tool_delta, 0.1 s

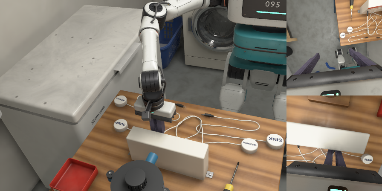R -56 826 701, 0 100 0, -91 0 41, 11. L 461 539 694, 0 100 0, -91 0 42, 128. Base. Camera 894, -9 66 75, 99 14 0

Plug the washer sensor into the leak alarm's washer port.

R510500500500504500489 L501500500500500500500 B500500500
